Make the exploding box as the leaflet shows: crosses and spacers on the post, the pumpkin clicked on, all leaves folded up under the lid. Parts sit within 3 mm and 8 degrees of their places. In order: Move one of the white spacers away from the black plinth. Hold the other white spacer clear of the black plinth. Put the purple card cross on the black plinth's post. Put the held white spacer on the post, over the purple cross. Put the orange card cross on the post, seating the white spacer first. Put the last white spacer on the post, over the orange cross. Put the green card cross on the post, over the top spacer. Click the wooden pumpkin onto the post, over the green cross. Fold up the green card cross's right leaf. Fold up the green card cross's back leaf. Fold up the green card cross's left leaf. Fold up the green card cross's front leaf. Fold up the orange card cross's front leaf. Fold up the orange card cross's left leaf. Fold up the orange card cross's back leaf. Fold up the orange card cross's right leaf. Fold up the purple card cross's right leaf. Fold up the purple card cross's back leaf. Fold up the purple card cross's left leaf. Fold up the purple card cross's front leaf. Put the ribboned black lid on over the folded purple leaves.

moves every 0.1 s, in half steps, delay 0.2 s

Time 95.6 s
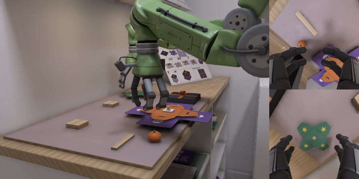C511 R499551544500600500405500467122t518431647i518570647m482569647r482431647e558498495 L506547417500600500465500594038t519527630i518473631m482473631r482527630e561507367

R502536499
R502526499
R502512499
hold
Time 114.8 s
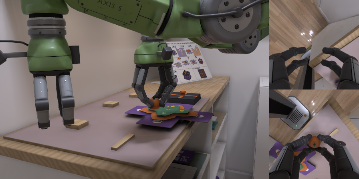C511 R509539405501600500406501467013t520487646i518517646m482509645r482494644e574500439 L462536355500600500465500594038t519527630i518473631m482473631r482527630e537491364

Ri501479490m502490495r502507497 B499469501
Ri502479490m502490495r502507497 B499457501
Ri502479491m502491496r502507498 B499452501
Ri502479491m502491496r502507498 B499456501
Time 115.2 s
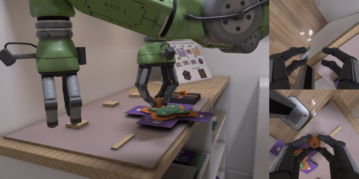C511 R512539411501600500406501467013t520487646i518516646m482509645r482494644e577500445 L465537361501600501465499594038t519527630i518473631m482473631r482527630e540491369

Ri502479491m502491496r502507497 B499468501
Ri502479491m502491496r502507497
Ri502479491m502491496r502507497
Ri502479490m502491496r502507497
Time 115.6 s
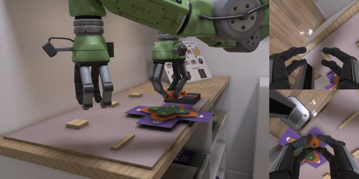C511 R522538429500600499406500467013t520487646i518516646m482509645r482494645e585500460 L475535380500600499465501594038t519527630i518473631m482473631r482527630e548491385

Ri502479490m502491496r502506497
Ri502479490m502491496r502506497 L506494508
Ri502479490m502491496r502506497
Rt497515493i502479491m502491497r502506498
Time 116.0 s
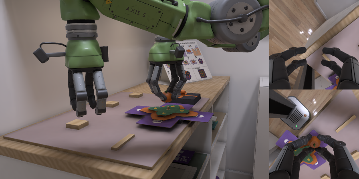C511 R520539424501600501406501467013t520487646i518516646m482509645r482494644e585500460 L473537374501600501465499594038t519527630i518473631m482473631r482527630e548491385

Ri502479491m502491497r502506498
Ri502479490m502491496r502506497
Ri502479491m502491496r502507498
Ri502479490m503491495r502506497
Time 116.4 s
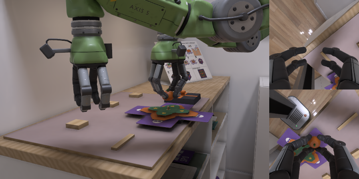C511 R521538427501600499406500467013t519487646i518516646m482509645r482494644e585500461 L474536377500600500465500594038t519527630i518473631m482473631r482527630e548491385

R503500508i502479490m503491496r502506498 L506504495500502500500
R508504521i502479490m503491496r502506497 L514512485500508500500
R512510539i502479490m503491496r502506498 L522526469500514500500
R512516556i503479490m503491496r502506498 L527540450500520500500
